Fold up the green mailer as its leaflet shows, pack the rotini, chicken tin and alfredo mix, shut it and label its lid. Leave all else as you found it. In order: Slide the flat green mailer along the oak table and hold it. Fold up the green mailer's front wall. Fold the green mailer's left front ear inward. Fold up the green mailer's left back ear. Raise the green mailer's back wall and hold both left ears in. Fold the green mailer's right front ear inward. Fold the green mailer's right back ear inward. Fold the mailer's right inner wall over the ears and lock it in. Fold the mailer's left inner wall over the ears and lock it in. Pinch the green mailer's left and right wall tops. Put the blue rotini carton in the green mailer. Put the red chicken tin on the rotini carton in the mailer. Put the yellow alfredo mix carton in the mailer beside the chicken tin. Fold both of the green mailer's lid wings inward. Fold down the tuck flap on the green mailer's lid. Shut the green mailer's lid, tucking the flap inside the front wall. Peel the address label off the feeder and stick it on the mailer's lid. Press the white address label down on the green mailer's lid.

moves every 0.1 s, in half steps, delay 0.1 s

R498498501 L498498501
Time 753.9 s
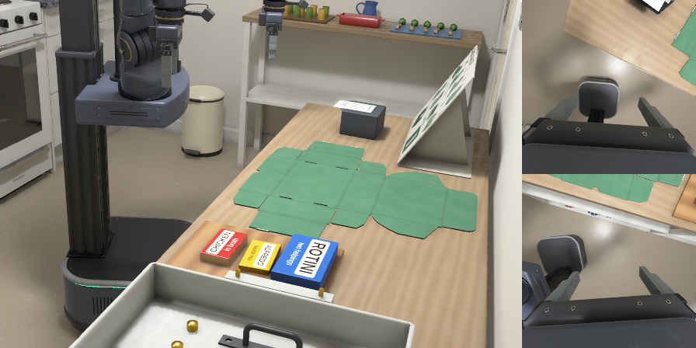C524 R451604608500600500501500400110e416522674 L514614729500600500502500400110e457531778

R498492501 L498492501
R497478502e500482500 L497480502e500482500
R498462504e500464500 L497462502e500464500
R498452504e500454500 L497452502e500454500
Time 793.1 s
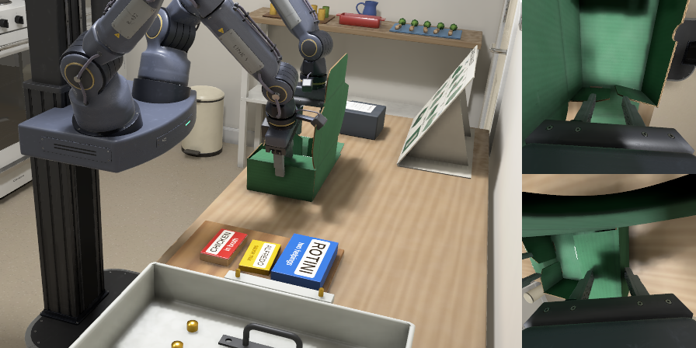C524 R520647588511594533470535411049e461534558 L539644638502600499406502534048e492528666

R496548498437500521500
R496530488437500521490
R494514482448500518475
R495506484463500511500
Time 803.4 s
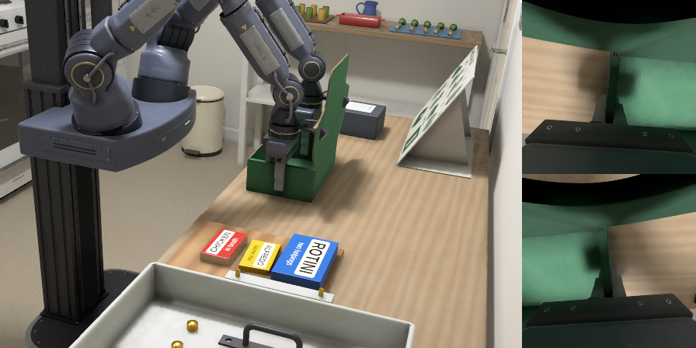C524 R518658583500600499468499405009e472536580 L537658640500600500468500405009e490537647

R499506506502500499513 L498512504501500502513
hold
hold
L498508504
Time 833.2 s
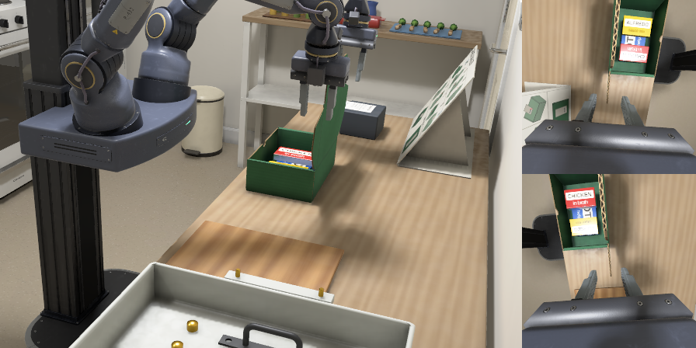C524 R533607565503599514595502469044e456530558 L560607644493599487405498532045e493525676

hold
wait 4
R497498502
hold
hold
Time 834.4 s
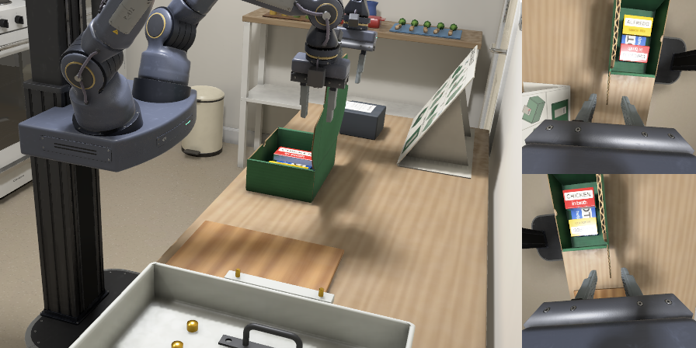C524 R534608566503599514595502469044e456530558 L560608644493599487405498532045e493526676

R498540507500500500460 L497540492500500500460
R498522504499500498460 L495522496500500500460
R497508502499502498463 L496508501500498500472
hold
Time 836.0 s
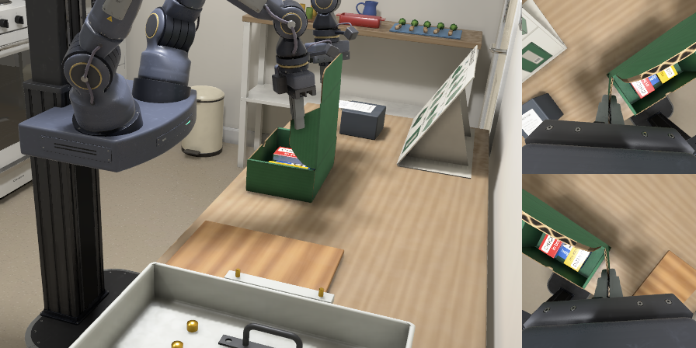C524 R525617575517599503530498405002e448520568 L548617641511599487418502443002e479518671

R489502529500560490500 L472504486494440495500
R489504529501560489500 L473504485491440492500e457494460
R491506527503560485500 L475506484490442490500
R485508527503548480500 L473510488488452484500
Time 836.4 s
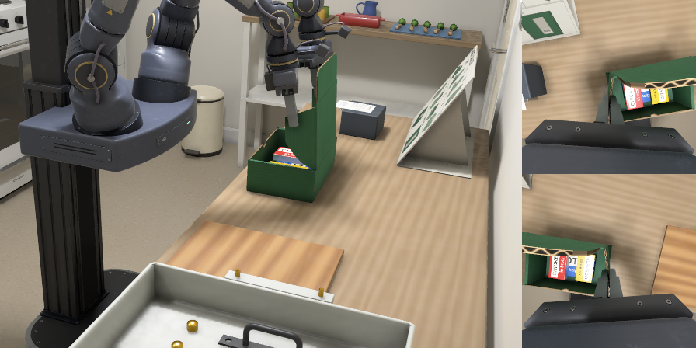C524 R523618580524597495488498401002e445516576 L543618638522597490450502414002e470516665

R482512522498534474500 L469514496487466480500
R477518516492520471500 L470520503485482474500
R474524512490510467500 L471526508485492471500
R470528513490504467500 L472528509486496468500
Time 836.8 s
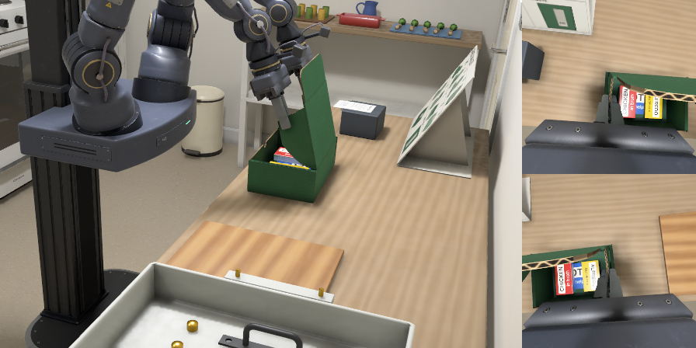C524 R519621584541590486467501406002e441513587 L537621637541590486469500405002e460514661

R473532514490502467500 L473530511487498467500
R474534512488500469500e516562717 L476532511487500467500
R477530510488500471500e522586688 L479530512490502470500
R487518503490500480500e517564611 L484520505493502481500
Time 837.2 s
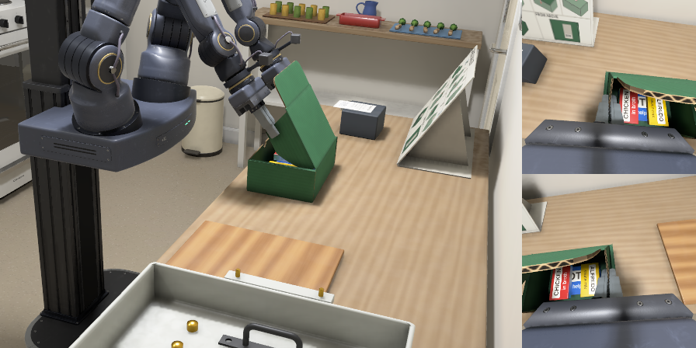C524 R514627586563575479467502406002e440518623 L532627639563575480470499405002e460513663

Re508524534
R499500496
hold
L497502500498502501520
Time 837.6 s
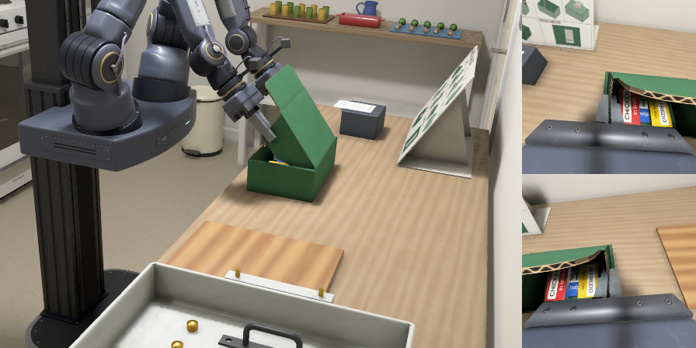C524 R513629587567571478468501405002e442526637 L531629639568570478470499405002e464515661

hold
hold
hold
hold
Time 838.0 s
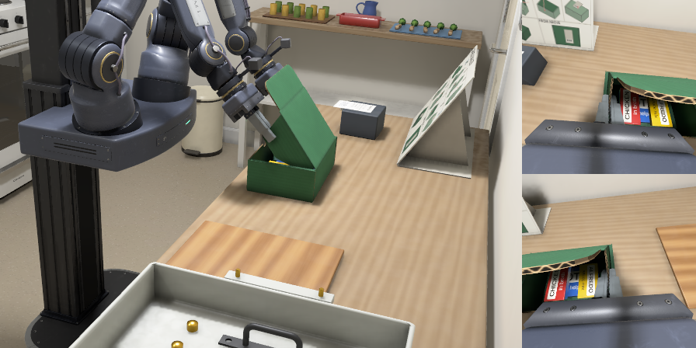C524 R513629587567570478468501405002e442526637 L531629640568570478469499405002e464515662

hold
L494492499500500500512
L476470508503504500500
L459454522504506502505
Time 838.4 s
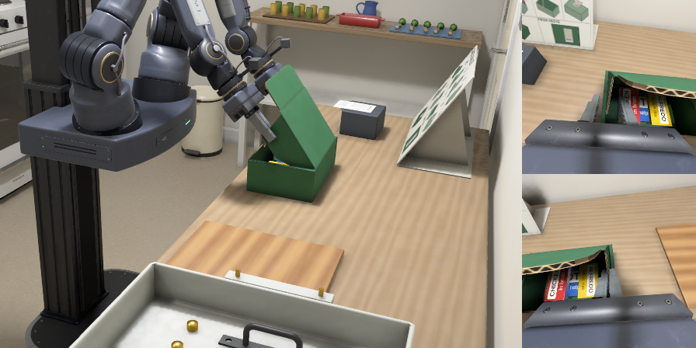C524 R513629586567571478467501406002e442526637 L530629640567571477469499405034e464514662

L466472544501506517500
L488502563498504537504
L504516570495504549500
L507516565492504549500
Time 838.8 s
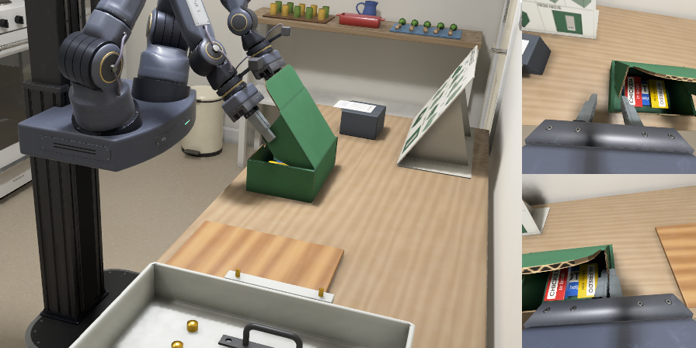C524 R513629586567571477467501406002e442526637 L525625650553581475466493406043e459509680

L506512564491504550500e541514582
L503508553488504553504e539516541
L495500529477506556500e549520518
L491492515465506560503
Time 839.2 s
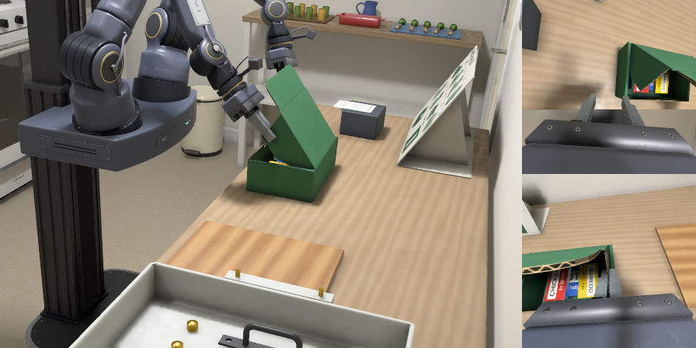C524 R513629586567571477467501406002e442526637 L526627661519592466469472409047e468511698

L490478503454506558500
L490468497444506558500
L492460496437506559500
L495454496432504560504
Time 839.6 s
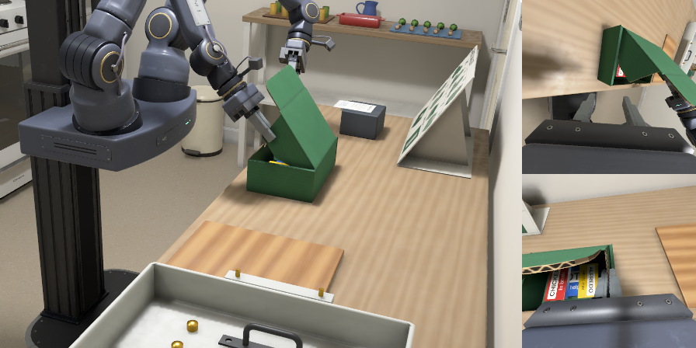C524 R513629586567571477467501406002e442526637 L525622662482575436485433427050e482518701

L496448495433502557500
L499448496437502556500
L502450496444502556500
L505456496456502557495e552572525
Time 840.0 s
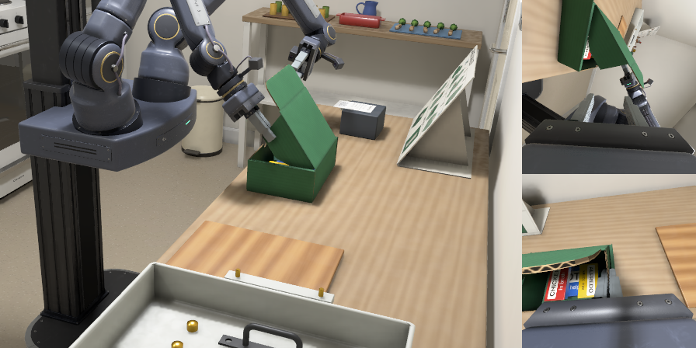C524 R513629586567571477467501406002e442526637 L526612662459525412517408465054e500533706

L504460495470504556500e537562535
L503468475487504558486e521546534
L500476432506502566500e512528521
L495484402516502563484e510514497
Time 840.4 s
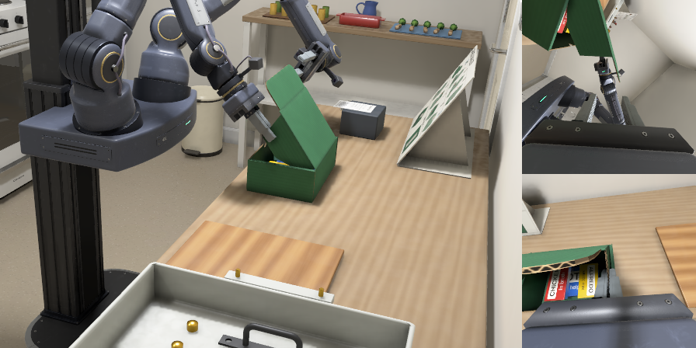C524 R513629587567571477467501406002e442526637 L527605659455491411554418481041e508545713

L488492403513500540500
L482498415507500519500
L481502433503500508500
L486502453
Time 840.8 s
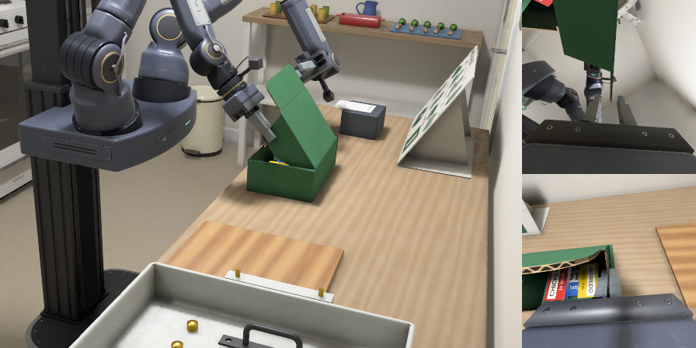C524 R513629586567571477467501406002e442526637 L526603640457486411573437475030e510547710

L492502476
L495500494
hold
hold
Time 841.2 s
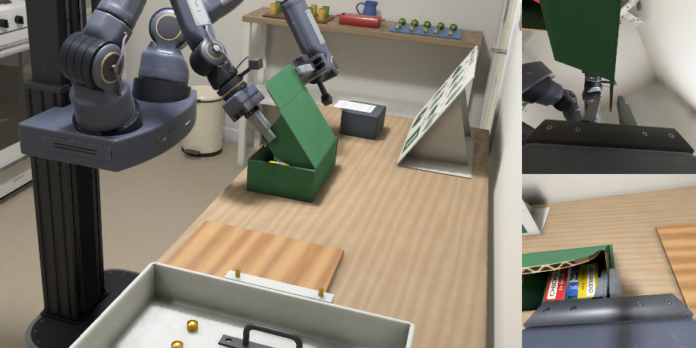C524 R513629587567571477467501406002e442526637 L524604635458486410574437475030e511547707

hold
hold
L498498497
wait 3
R499500498502500499520 L497498500500500500470
hold
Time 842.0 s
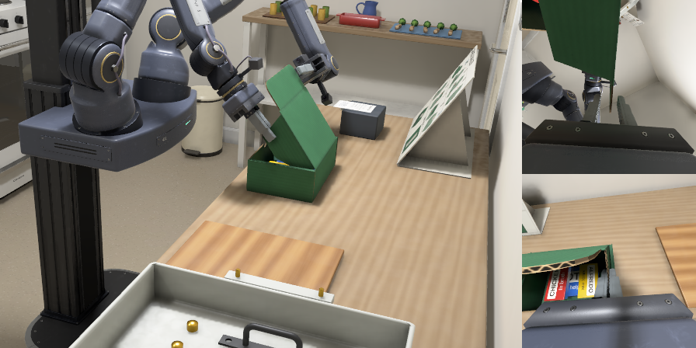C524 R513629587567571477467501406002e442526637 L524604635458486410574437475030e511547707

hold
hold
hold
R497498500
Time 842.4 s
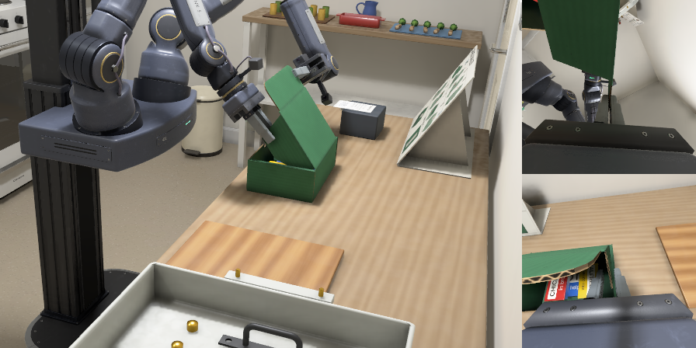C524 R513629586567571478467501406022e442526636 L524604635458486410574437475003e511547707

R487486503499500498506
R465462510496496501500
R451452505496494501500
R454462490
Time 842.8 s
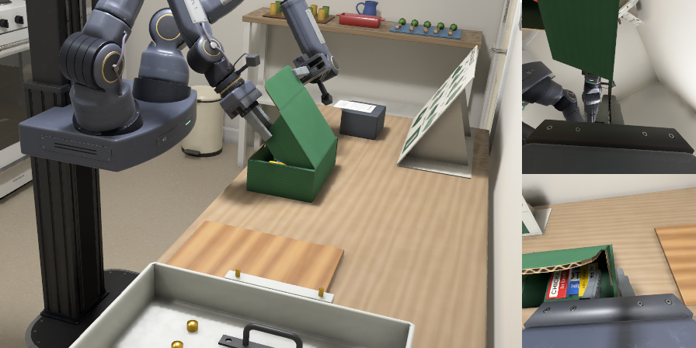C524 R510626587567571477468500405028e437523636 L524604635458486411574437475002e510546707

R469478473498496507530
R486484468497488520500 L497500500500500497500
R494484466496480531500 L496502498
R497482464496480534500 L496502498499500496500
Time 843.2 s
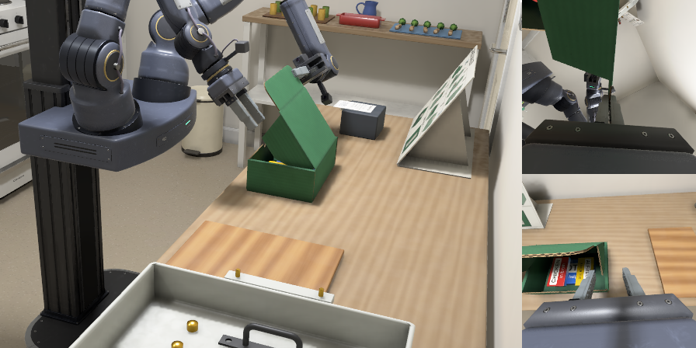C524 R504620584564574480473497404056e427514622 L524604635458486410573437475002e510546707

R498476461494480532500 L496504498
R499472466493476533514e476502342 L494504499498500494500
R498472478492464539500e493510402 L491508502497500490500
R499476496494454545500e514512449 L486512505495500484500
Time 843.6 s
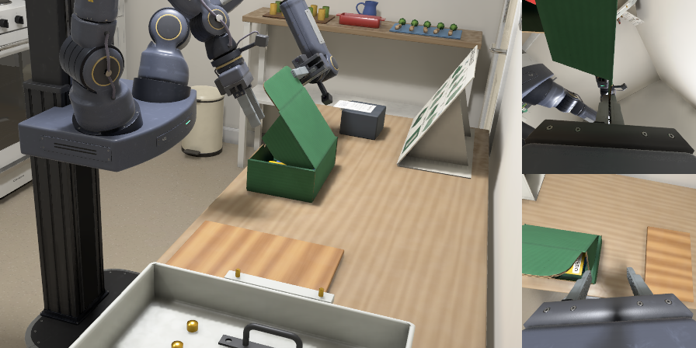C524 R504616576547587485491488401071e422508582 L524604635457487411571434476002e511547708

R504474512497442548515e533512474 L482516506494500479500
R512474541497424548500 L478522507491500472500
R520476568501412547518 L473528508487500464500
R528486585507412548500 L472534509487500460500
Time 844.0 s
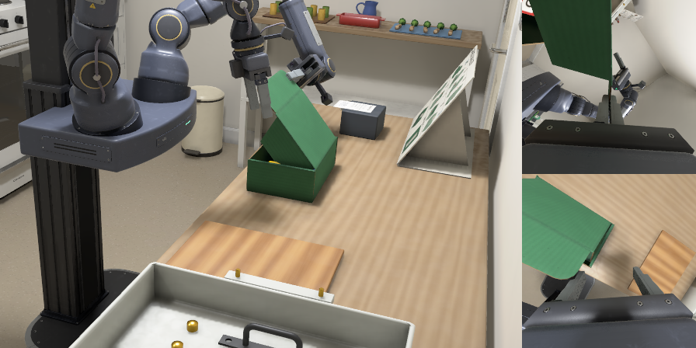C524 R505610579520598495536488407087e428511575 L521607636456489411561424479002e511547709

R539498606517420548511 L470536503488500459500
R547514620526426553500 L470534503488504459500
R549530622532434554500 L476530506488502461500
R537540593529452541500 L482526506488500469500
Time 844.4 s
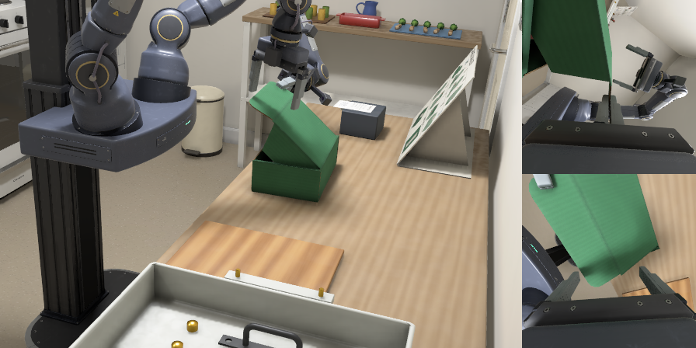C524 R513609600482598507582519446110e453520581 L515614638454493412537408488002e511550711

R516548563521470527500 L484522505491500472500
R490556533510486513500 L487514503494500479500
R477554516503496500500 L491510502494500482500
R481534505498500494500 L496514501488500469500
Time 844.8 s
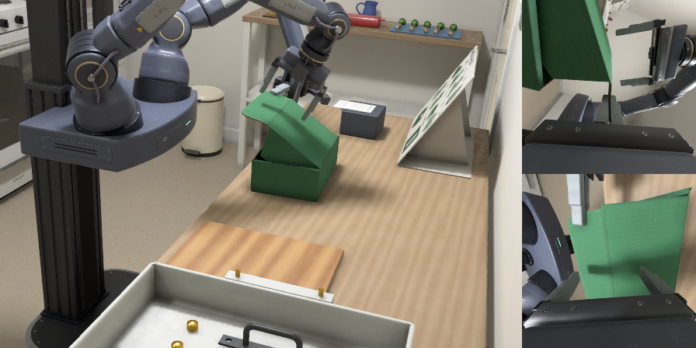C524 R517619614458590514585544472110e472535586 L513619639453496412519402493002e512551713

R491514502497502490500 L497518500483500452500
R496510501495502484500 L500522497478500439500
R494512499493500478497 L503524498473500430500e502508509
R494512499490500475500 L506526495470500422500
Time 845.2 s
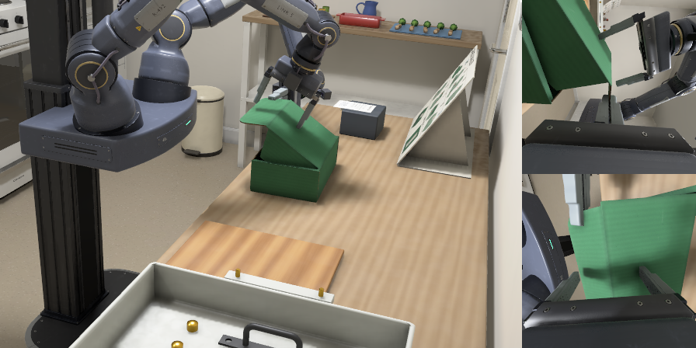C524 R515624615465593512588537470110e470532586 L512623639452502412490401503002e512553715

R496514498490500475493 L511524494472500421500
R499512498492500476500 L515522493470500422500
R497510500494500479500 L518520491468498423500
R499508498495500484500 L518516491472498431500
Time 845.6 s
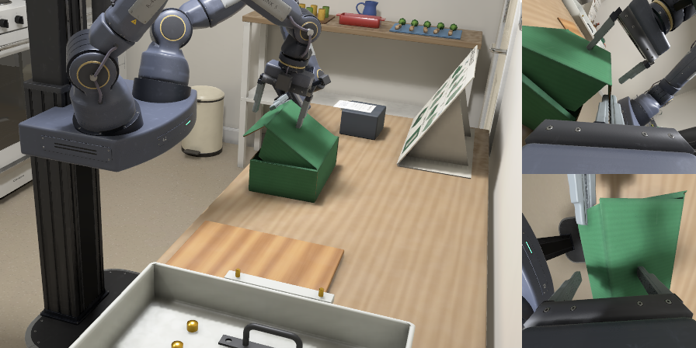C524 R515627615483598506593518469103e464526587 L515629639455513412439423520002e512555718

R499506498497500490500 L517510492476498443500
R499502498498500494500 L512506493480500455500
L506500495486500475500
L493496501499500508500
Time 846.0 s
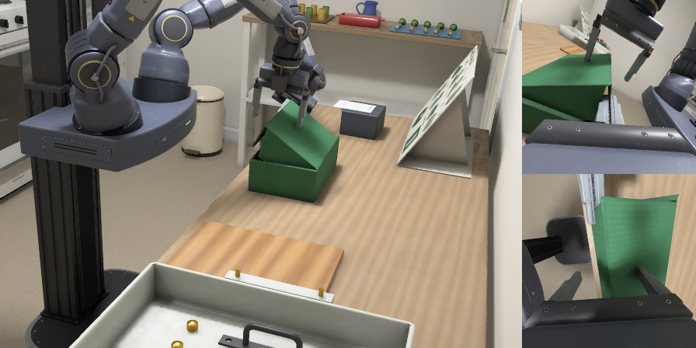C524 R515628615492600503594509468103e461524588 L519632637462517409414459529002e511557722

L482490503511500540500
R497500500 L476484506519500561500
L478482504518500562522e506492478
L485486504511500540500
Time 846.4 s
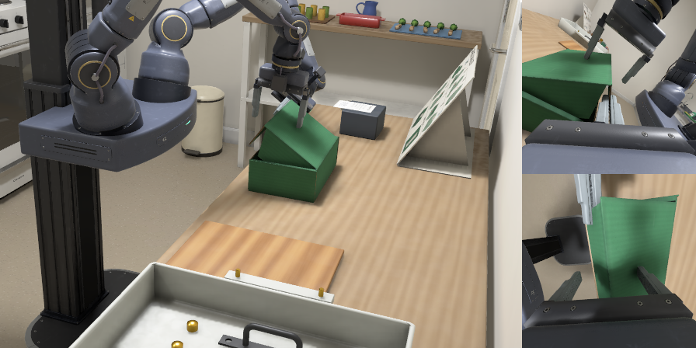C524 R515628615492600503594508468103e461524589 L517631638459515410425439525002e511556720

R497498500500500500497
hold
hold
hold
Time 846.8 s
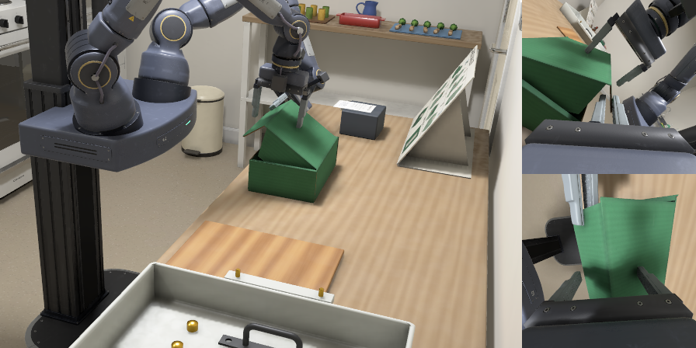C524 R515628615492600503594508468103e461524589 L515629638456512411437425521019e512555718

L502500509501500502511
L511496540503500510500
L516492573506500521513
L515488597513502536500
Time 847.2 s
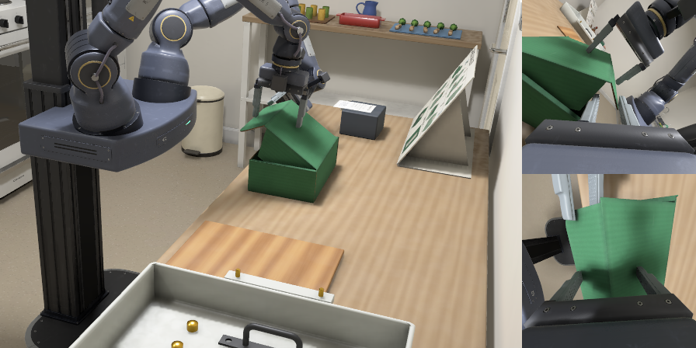C524 R515628615492600503594508468100e461524589 L516629642456511411439423521035e511555719

L511484600517502548509
L510484581520498553500
L518486549523492546507
L547492515527486532500
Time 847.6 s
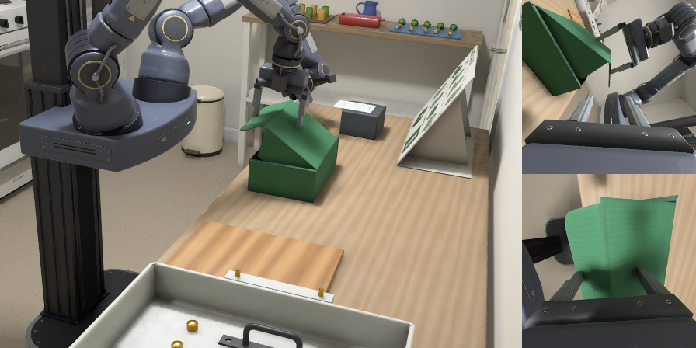C524 R515628615492600503594508468100e461524589 L519627661453507412466407511057e509555724

L577500486531484517508
L604504468536482507500
L616506464538480506509e520494447
L607504465536480510500
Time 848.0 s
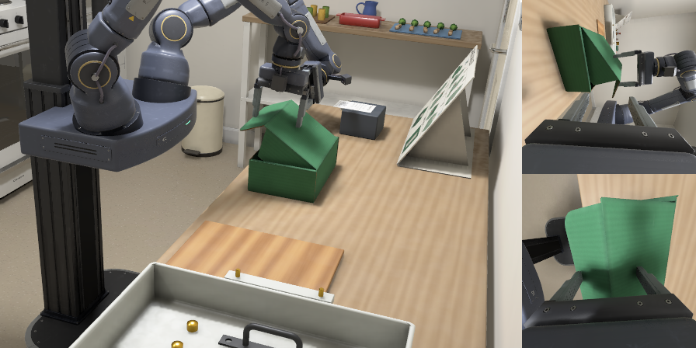C524 R515628615492600503594508468100e461524589 L535626661462519410482403487072e510552719

L593504466535476519510
L580504469535470536500
L568506470536464553509
L561508471538458569500
